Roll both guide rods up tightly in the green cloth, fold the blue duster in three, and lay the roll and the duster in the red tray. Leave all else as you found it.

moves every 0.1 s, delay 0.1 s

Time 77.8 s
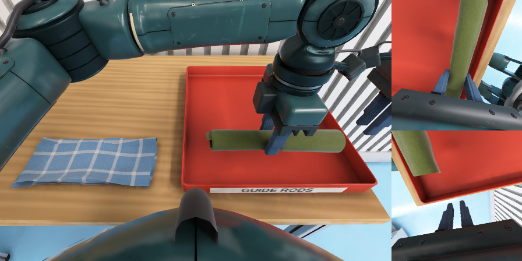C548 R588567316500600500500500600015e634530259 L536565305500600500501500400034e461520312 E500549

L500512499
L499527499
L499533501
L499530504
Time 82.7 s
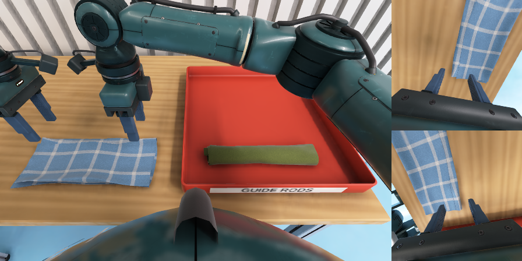C548 R469576322500600494501506600053e544528313 L418576322500600494500494400054e373532266 E500549

R500521499e500507501 L502521500
R500517499e500507501 L501517500
R500512500e500507500 L500512500e500500500
R500507500 L500507500e501499501
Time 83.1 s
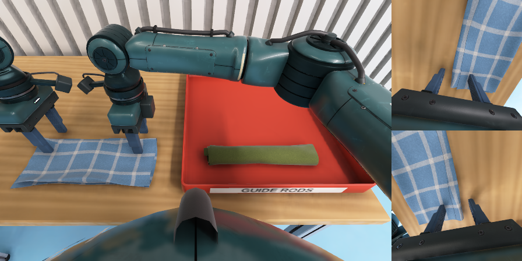C548 R469586321500600494501506600053e544532313 L419585322500600494499494400054e373535266 E500549

Le500499500
hold
L500502500499501500500
hold
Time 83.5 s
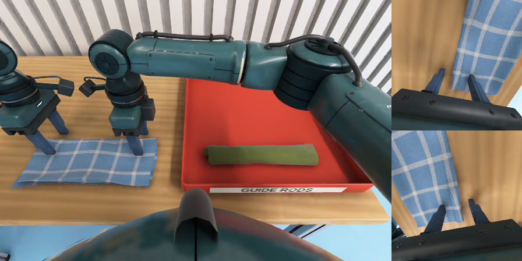C548 R469587321499600494501506600053e544533313 L419587322500600494500494400054e373534266 E500549

L500502500499500500500
hold
R500503500499500500460 L500502500499500500460
R500503501499500500460 L500502501499500500460
R500503500499500499460 L500503501499500500460
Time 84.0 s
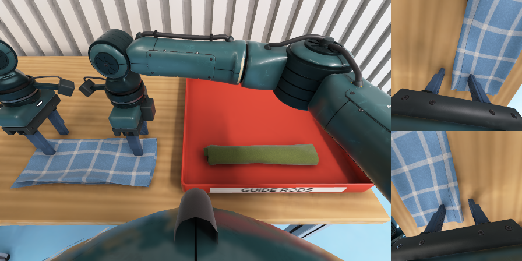C548 R469587321499600494501506600051e544533313 L419586322500600494499494400053e373534266 E500549

R500502499499500499460 L500503500499500500460
R500502501499500500490 L500502500499500500490
R500503503500500500490 L500502501500500500490
R501503503500500500492 L500502501500500500490
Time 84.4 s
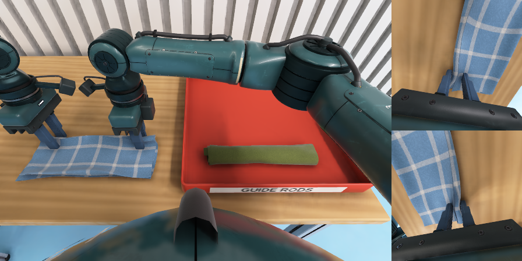C548 R469587321500600493501507600016e543533313 L419587322500600493499493400025e373534267 E500549

R501503501500500500491 L499503501500500500490
R501503502500501500494 L499502501500500500492
R500500502500500499495 L499500501500500500494
R500497502500500499500 L499498500
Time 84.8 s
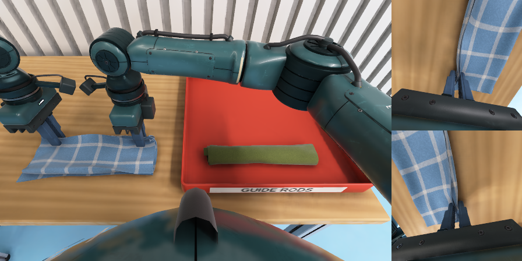C548 R469587322499600493501507600008e544533313 L419586323500600494499494400008e373534267 E500549

R500493501 L500496501
R501489500 L500491500
R500484500 L500486500
R500483500 L499483500
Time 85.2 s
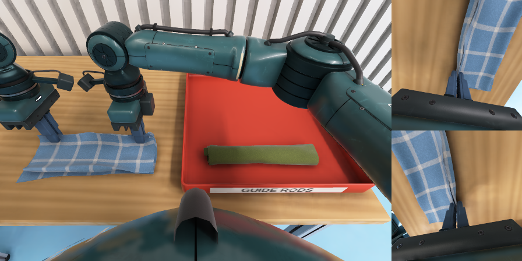C548 R469584322500600493501507600004e543532313 L419583323500600493499493400003e373534267 E500549

R500488499500500500490 L500488500
hold
L500500500
hold
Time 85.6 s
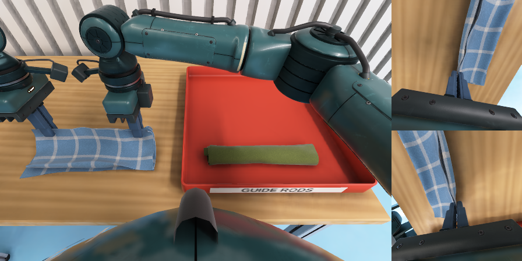C548 R469579322500600493501507600004e543530313 L419579323500600494499494400003e373533267 E500549

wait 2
R500486496502500500500 L500485496502500500500
R500471492504500500500 L500470492504500500500
R501462489505500500500e503474498 L501461489505500500500
R502460490504500500500 L502460490503501499500
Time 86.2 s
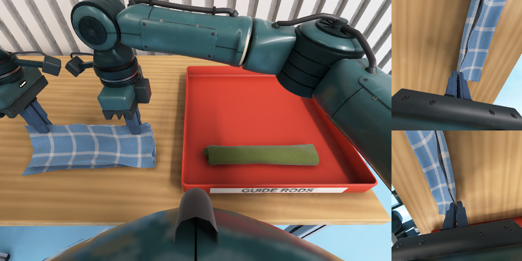C548 R469573320500600496501504600004e544526313 L419573321500600497499497400003e373531265 E500549

R504456491 L504456491502500499500
R507453491e505465494 L507453491501500500500e504485508
R517456493e515465495 L518456493e509482516
R530464496e528470495 L530464497e513477523
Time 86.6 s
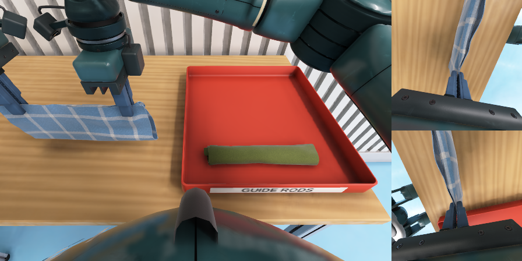C548 R471555316500600500501500600004e545514311 L421554317500600501499501400003e373527265 E500549

R543478502500499500500e542480497 L544478502e518472527
R551491505e550492499 L552491505e522470529
R556499506e553502499 L556499506e526475532
R556502507e553505495 L556501507e530482534
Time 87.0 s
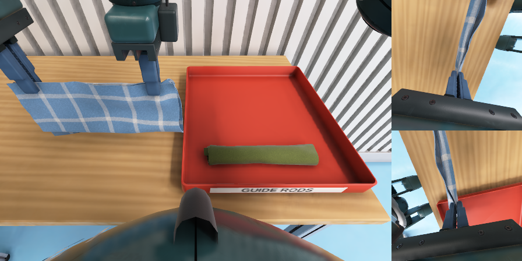C548 R487544316500600500500500600004e562505310 L438544317500600501499501400003e380515277 E500549

R556502507e553498488 L557502507e534486535
R555502507e551498484 L556502507500499499500e537487534
R556502507e550504483 L556502507e541488532
R556502506e547510482 L556502507e543490529
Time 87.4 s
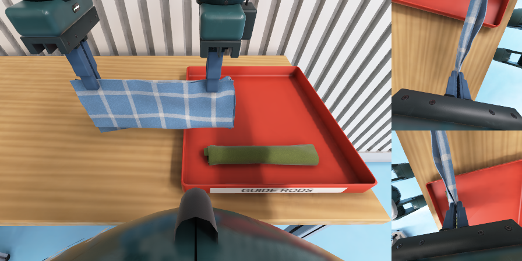C548 R512545320499600500500500600004e585505306 L462544320499600500500500400003e395508292 E500549

R555502507e544511479 L556502507e546491526
R556502507 L556502507e548493523
R555502507500499499500 L555502507e549494519
R555501507e536504469 L556502507e551495516
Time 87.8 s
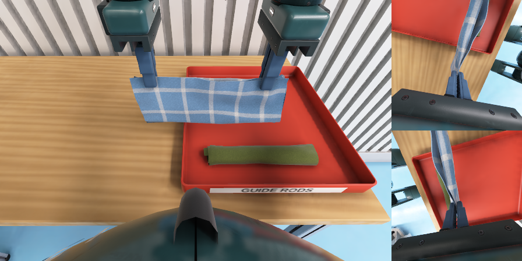C548 R535546323500600500500500600004e604510297 L486545323500600500500500400003e414504303 E500549

R554501507e532502468 L554502507500499500500e551496512
R550501506 L549501506e548497508
R538502505 L538501505e537500505
R525501503 L525501504e524500502
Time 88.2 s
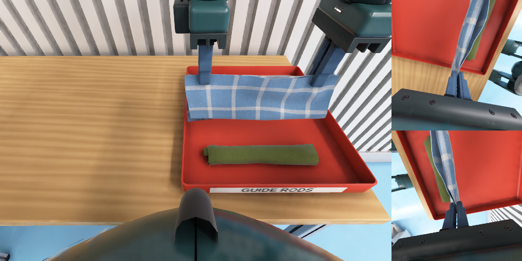C548 R558546326500600500499500600004e618512284 L509545325499600500501500400003e436502308 E500549

R512500501 L512501502
R504500500
hold
L500500501500500499500
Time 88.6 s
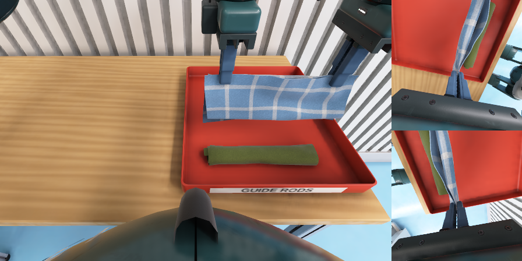C548 R565547326500600500499500600004e621514280 L516546326499600500501500400003e443502309 E500549

hold
L500500500
hold
hold
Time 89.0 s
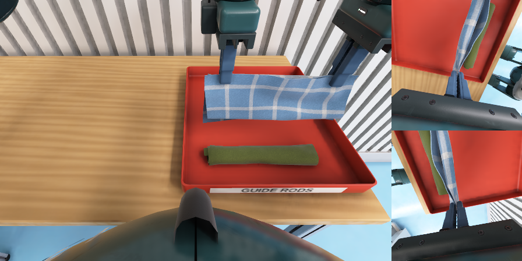C548 R565547326500600500499500600004e621514280 L516546326500600500501500400003e443502309 E500549

R500510502499500500500 L500510502499500500500
R501525504497500500500 L500524505497500500500
R501534508495500500500 L501534509495501500500
R501534512495500500500 L501534513494501500500
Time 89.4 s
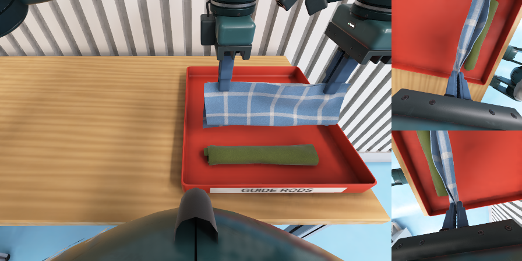C548 R566554327500600497499503600004e621516281 L516553328500600497501497400003e443505310 E500549

R501529519495500500500 L500530519495500500500
R501524526495501500500 L500525526495500500500e512515504
R500522529496500500500 L500522529495500500500
R500521529497500500500 L500521528496500500500
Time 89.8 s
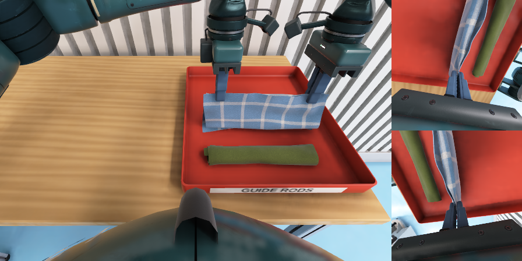C548 R566565336500599489500511599004e618521287 L516565337500599488500488401003e446514313 E500549

R500522526497500500500 L499523526497500500500
R500524524497500500500e486506514 L499525524498500500500
R500523520498500500500 L500524519499500500500
R500520516499500500500 L500521515499500500500
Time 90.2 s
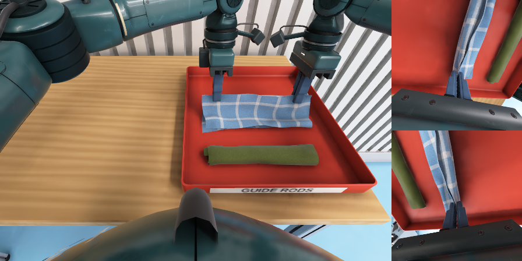C548 R566576347500599484500516599004e611524294 L516575348500599484500484401003e453521313 E500549

R500518511 L500518511
R501516508 L500516509
R500511505 L500511505
hold
